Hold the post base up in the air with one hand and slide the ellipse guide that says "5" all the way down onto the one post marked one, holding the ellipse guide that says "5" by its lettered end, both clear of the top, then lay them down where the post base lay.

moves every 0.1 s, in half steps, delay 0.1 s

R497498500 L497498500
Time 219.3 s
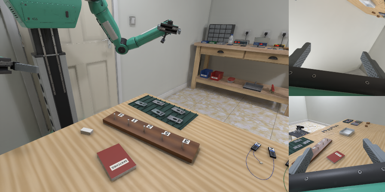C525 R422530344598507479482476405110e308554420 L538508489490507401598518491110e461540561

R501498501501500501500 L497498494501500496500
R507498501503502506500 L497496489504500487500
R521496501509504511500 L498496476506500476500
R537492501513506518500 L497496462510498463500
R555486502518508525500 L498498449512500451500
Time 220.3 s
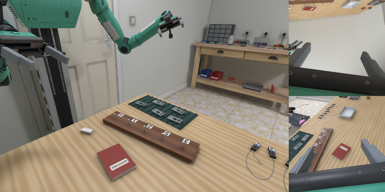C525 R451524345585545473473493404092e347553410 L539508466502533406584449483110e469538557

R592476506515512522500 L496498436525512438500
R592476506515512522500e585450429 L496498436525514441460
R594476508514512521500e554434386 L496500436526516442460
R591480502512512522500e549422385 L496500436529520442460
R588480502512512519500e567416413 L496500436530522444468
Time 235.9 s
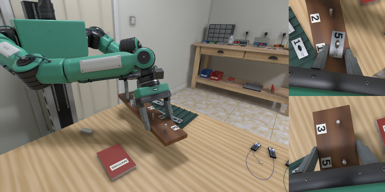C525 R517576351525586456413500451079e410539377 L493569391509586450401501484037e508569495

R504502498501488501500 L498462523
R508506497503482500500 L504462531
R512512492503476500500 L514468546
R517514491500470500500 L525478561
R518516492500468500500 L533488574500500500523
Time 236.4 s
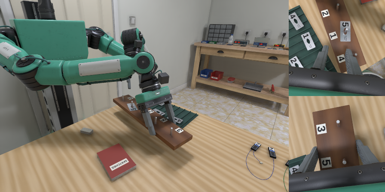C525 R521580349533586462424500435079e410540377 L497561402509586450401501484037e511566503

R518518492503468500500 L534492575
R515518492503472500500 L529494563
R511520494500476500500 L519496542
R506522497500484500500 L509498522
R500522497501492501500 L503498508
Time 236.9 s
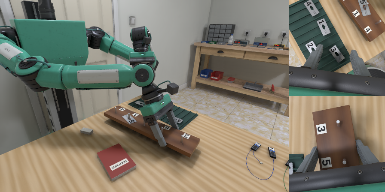C525 R526586347542586471442500418079e411542378 L504560416509586450401501484060e513565518

R497518500501496501500
R494512503
R494506503
R494502500
R496498502
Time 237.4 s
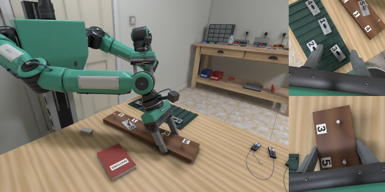C525 R526590347542586472444500417079e411543379 L504560416509586450401501484060e513565518

hold
hold
R494500500500500500512
hold
hold
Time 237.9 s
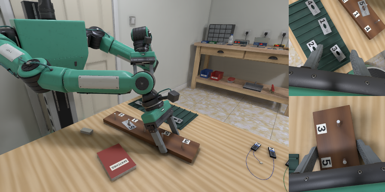C525 R526590347542586472444500417091e411543379 L504560416509586450401501484060e513565518

R496500499
R496496499
R496488499
R497474500
R496458502 L496496502
R490448505
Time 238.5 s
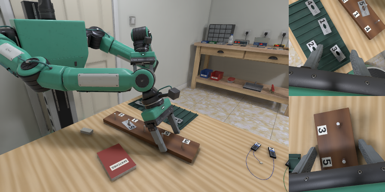C525 R526586347542586472444500417091e411541378 L504560416509586450401501484060e513565518

R482444508
R472442512
R461444516
R460454517
R468468514
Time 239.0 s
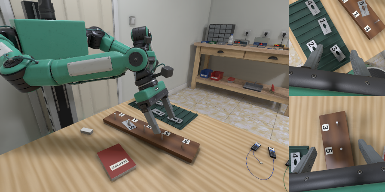C525 R519571350542586471444500417091e404539369 L504560416509586450401501484060e513565518

R481482509
hold
hold
hold
hold
hold
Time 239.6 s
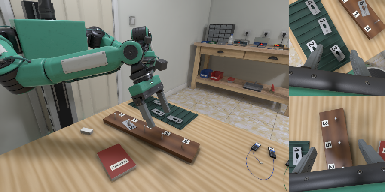C525 R517569351542586472444500417091e402539367 L504560416509586450401501484060e513565518

hold
R499498499
hold
hold
hold
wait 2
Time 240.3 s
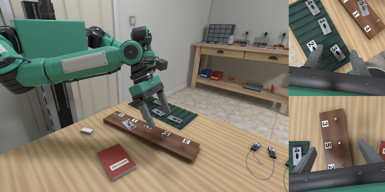C525 R517569351542586472444500417091e402538367 L504560416509586450401501484060e513565518

hold
hold
hold
hold
hold
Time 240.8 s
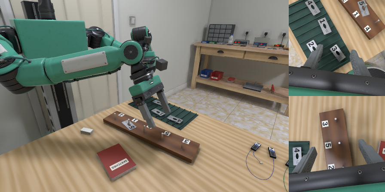C525 R517569351542586472444500417091e402538367 L504560416509586450401501484060e513565518

done
